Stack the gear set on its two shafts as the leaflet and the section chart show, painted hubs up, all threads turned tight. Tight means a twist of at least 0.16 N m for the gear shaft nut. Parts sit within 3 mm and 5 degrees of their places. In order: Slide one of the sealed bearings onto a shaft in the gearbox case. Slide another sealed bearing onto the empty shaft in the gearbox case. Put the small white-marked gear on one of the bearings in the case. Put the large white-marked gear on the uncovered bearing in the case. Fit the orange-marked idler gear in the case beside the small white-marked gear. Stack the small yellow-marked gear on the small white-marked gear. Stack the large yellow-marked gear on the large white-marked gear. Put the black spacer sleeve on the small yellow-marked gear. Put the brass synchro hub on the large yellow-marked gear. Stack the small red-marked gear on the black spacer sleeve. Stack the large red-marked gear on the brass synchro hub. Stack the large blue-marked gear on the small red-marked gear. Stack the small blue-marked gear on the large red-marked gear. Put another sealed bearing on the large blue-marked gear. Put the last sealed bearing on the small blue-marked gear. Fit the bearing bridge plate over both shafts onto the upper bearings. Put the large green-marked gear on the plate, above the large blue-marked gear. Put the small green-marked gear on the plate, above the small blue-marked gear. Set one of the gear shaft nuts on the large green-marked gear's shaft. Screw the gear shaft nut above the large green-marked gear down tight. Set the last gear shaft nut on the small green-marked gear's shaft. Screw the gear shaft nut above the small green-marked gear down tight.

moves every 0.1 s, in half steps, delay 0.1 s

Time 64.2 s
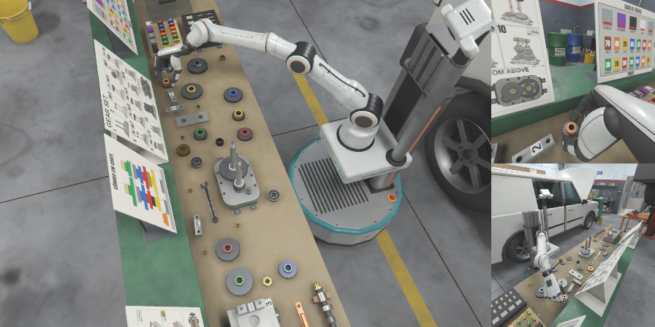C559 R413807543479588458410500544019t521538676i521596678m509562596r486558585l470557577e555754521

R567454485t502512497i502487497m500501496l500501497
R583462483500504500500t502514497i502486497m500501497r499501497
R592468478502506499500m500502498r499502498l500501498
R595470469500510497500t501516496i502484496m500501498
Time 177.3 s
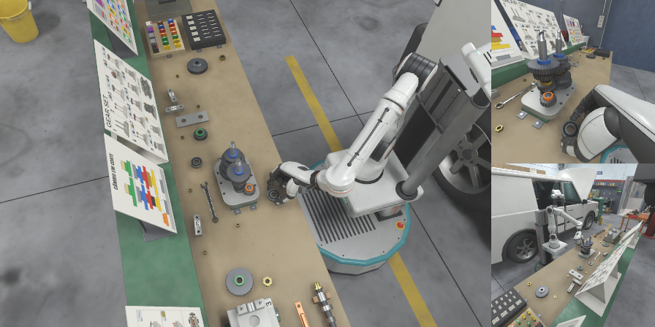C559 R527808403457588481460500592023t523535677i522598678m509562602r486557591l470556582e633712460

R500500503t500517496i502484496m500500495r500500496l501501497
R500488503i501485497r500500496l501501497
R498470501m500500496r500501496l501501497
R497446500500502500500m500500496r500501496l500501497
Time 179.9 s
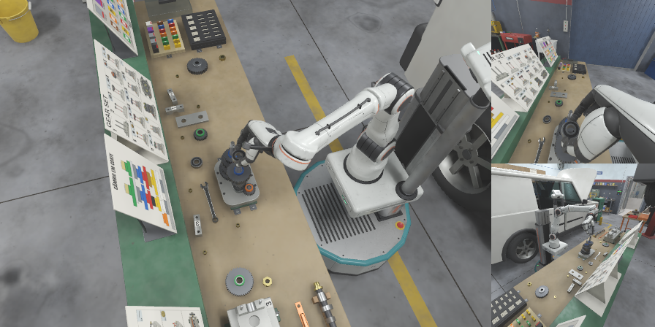C559 R495751409453588498497500600023t522536676i521597678m509564589r485560580l469560572e611714440

R502496503
hold
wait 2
R501506502
R500512500
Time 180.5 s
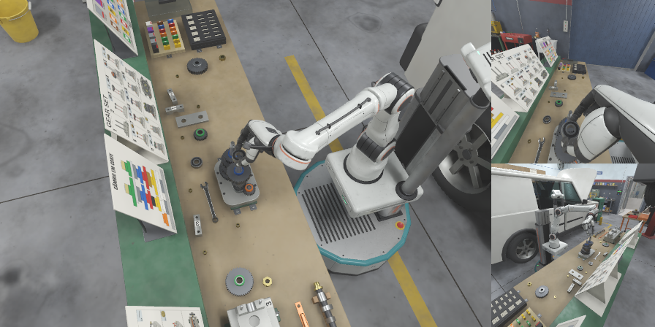C559 R496750409453588498497500600023t522536676i521597678m509564589r485560580l469560572e611714440

R500516500
R501516502
R501518502
R502522503
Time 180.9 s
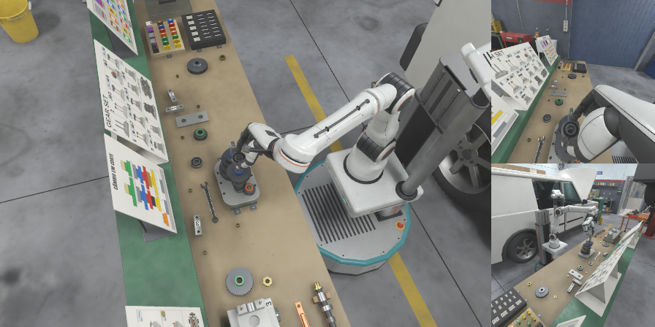C559 R495754409453588499497500600023t522536676i521597678m509564589r485560580l469560572e611714441

R502522503
R501518502
R501526502
R502538503
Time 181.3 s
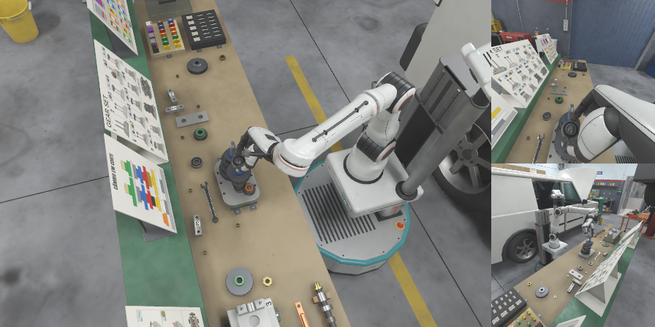C559 R495759409453588498497500600023t523536676i521597678m509564589r485560580l469560572e612714441

R502538503
R501532502
R501524502
R502514503t500513497i502488497r500501499
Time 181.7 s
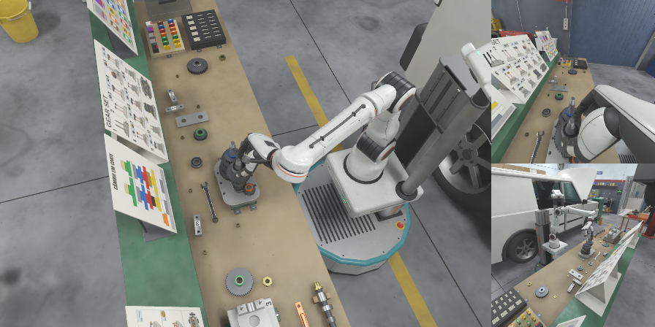C559 R495767409453588498497500600024t522536676i521597678m509564589r485560580l469560572e612714441

R502506503t500504499i501496499
Rt500499500i500501500r500499500
Rt500499500i500501500r500499500
Rt500498500i500502500
Rt500498500i500502500
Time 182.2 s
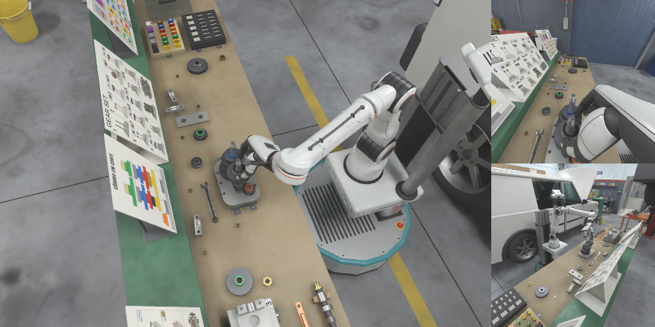C559 R495770409453588498497500600027t523533677i521599678m509564589r486560580l469560572e612714441

Rt500495500i500506500m500499503r500500502l500499502
Rt499495500i500505500m500499508r500499505
Rm500497511l501497507
Rt499499500m500498510r500498509l501498504
Rm499500508l501498507
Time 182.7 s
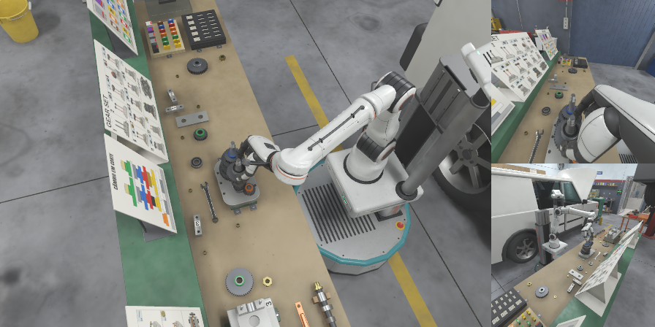C559 R495770409453588498497500600034t522528677i521604678m509562596r486559584l469558575e612714441

Rr500499506l501499506
Rm500501503r500500503
Rr500500503
Rl500500501
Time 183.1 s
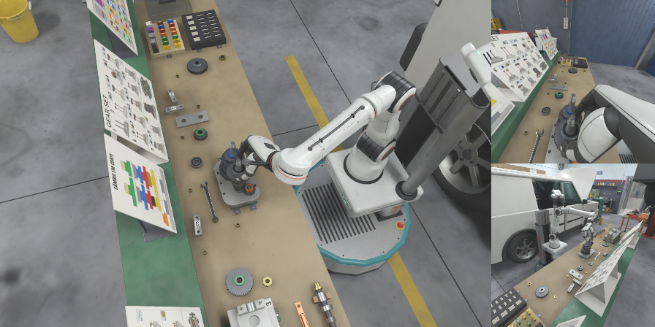C559 R495770409453588498497500600034t522528677i521605678m509562604r486557592l470556583e612714441

R501496502
R506482501
R512466503
R529450505500496500500
R539442507500490500500
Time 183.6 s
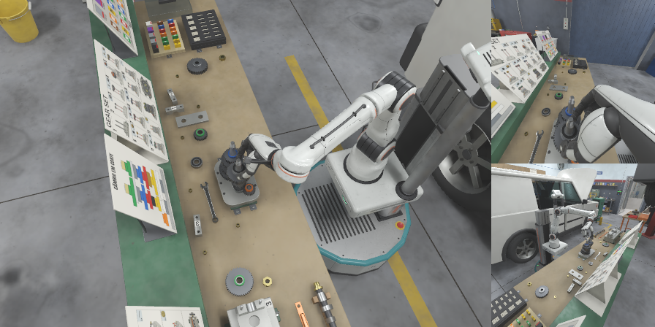C559 R497766409453588498497500600034t522528677i521605678m509562605r486557594l469556584e613714442

R509432518500480500500
R464432528500470500500t500499500
R435444531499466498500
R428456528500466500500
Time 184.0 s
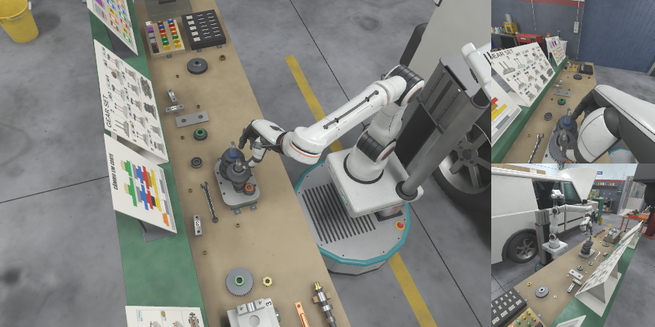C559 R497752412454588492482500598034t521528677i521605678m509562605r486557594l469556584e619712447

R427470530500464503500
R431484532498464504500
R437500537498466504500
R441516539500466503500
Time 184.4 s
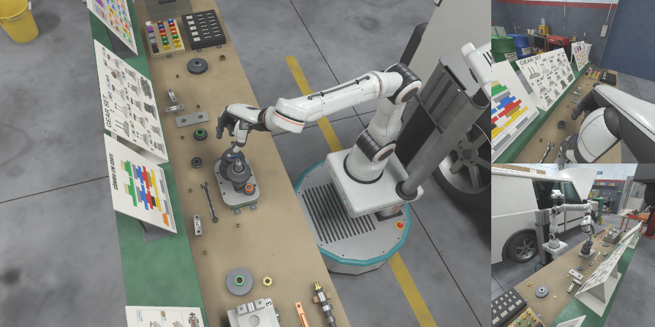C559 R482746417459589479456501590035t521528677i521605678m509562605r486557594l469556584e617712449

R447532539500464503500
R456542537498466504500
R464550538498466504500
R470554536498466504500
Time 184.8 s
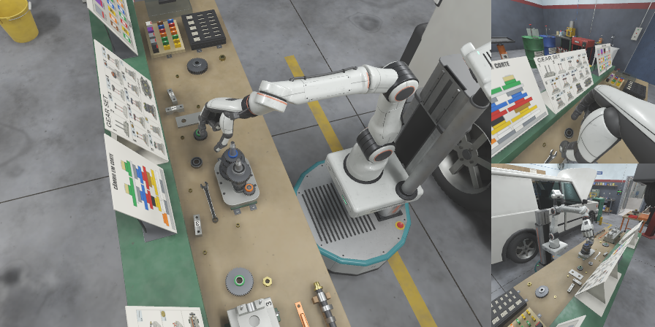C559 R470752425467589469433501574035t521528677i521605678m509562605r486557594l469556584e616712451

R471560538498466504500
R473564537498466504500
R474572538500466503500
R478576540500468503500
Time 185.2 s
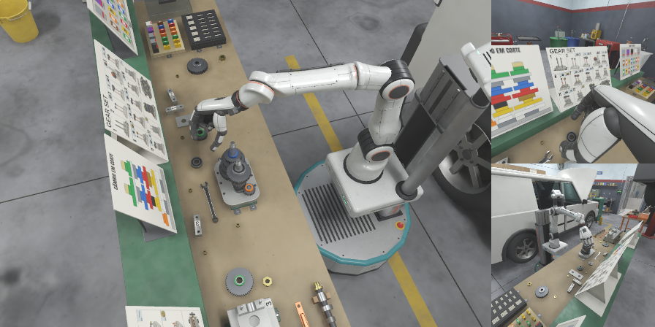C559 R465765432476589460416501554035t521528677i521605678m509562605r486557594l469556584e614713453

R487580536497470502500
R498582530497474502500
R507574522498482501500
R513558513498492501500
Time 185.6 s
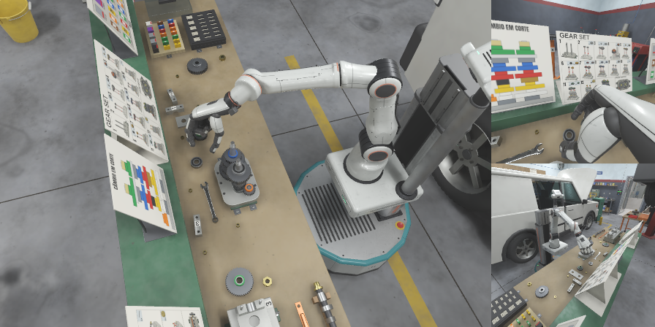C559 R462783439486588455405501532035t521528677i521605678m509562605r486557594l469556584e607714455

R511544507
R507530505500500500500
R504514502
hold
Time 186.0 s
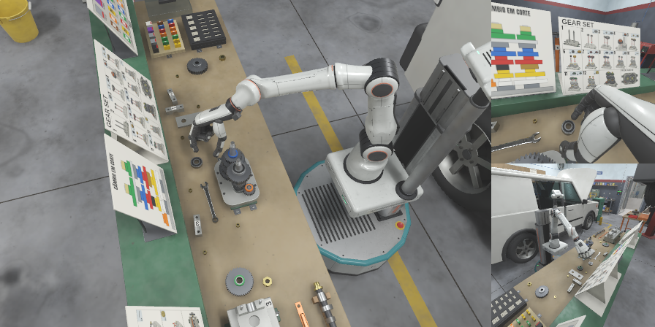C559 R464793441487588454404500528035t521528677i521605678m509562605r486557594l469556584e605714456

hold
hold
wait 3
R502498499
hold
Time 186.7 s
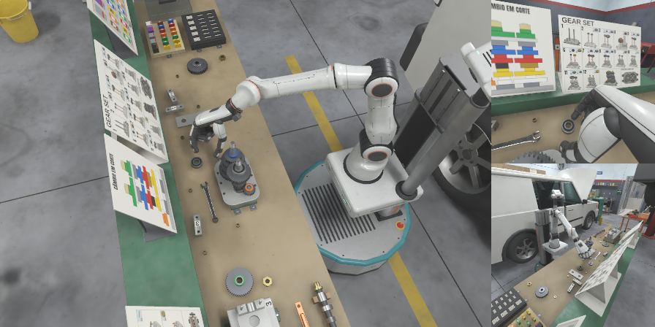C559 R464793441487588454404500528035t521528677i521605678m509562605r486557594l469556584e605714456

hold
hold
R487506500
R472518497
R462534497
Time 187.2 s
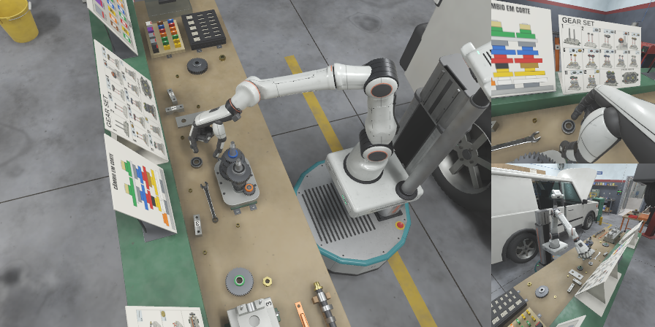C559 R463794440487588455404500528035t521527677i521605678m509562605r486557594l469556584e604715456

R461546495
R470550498500500503500
R482546499
R493532501
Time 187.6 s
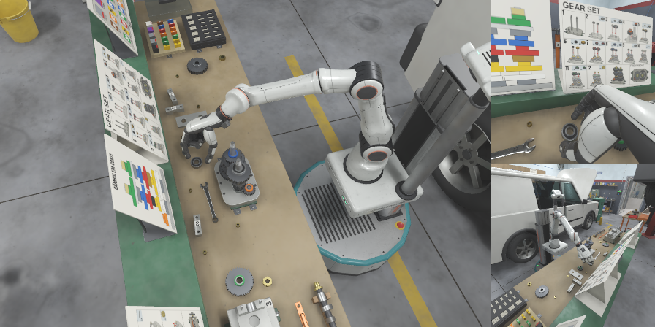C559 R454804440488588455404501527035t521527677i521605678m509562605r486557594l469556584e594718457

R500520500
R503508500
hold
Rt499500500
